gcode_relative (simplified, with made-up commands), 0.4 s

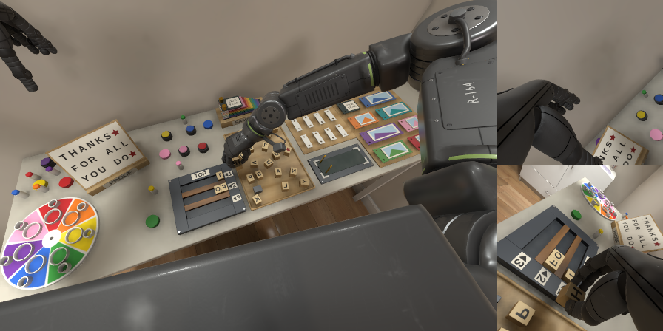R 400 -45 91, 0 -1 -100, -8 100 -1, 16, tips 13 27 104, 20 55 105, 6 55 105, -8 35 48, -18 34 44. L 482 260 394, 0 0 -100, -100 0 0, 81, tips 13 10 103, 18 -89 104, 3 -90 105, -11 -90 102, -24 -88 86. Base. Head -13 61. Camera 117 -14 591, 47 -10 -88, -22 -98 0

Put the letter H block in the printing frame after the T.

T1 G91 G1 X-2.7 Y74.7 Z-19.7 A-0.2 B-0.2 C2.0 S1.1
T1 M100 (ring) 0.1 0.9 -1.1
T1 M100 (little) -0.3 0.9 -1.0
T2 G91 G1 X-0.1 Y0.9 Z-0.1
